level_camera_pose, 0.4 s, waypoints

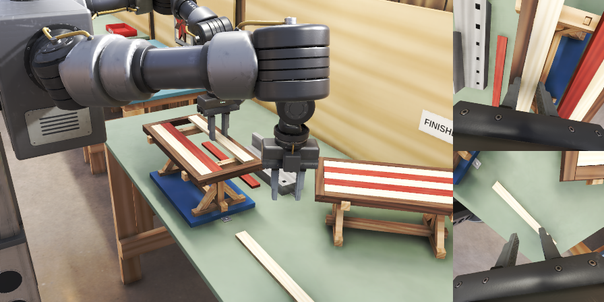R 131 510 795, 0 100 0, 100 0 -1, 38. L -18 539 1147, 0 100 0, -87 0 -50, 29. Base. Camera 714, 0 46 89, 100 -1 0
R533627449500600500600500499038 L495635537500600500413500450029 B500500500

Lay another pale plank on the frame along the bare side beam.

R533627449500600500600500500038 L496635537499600500413499450044
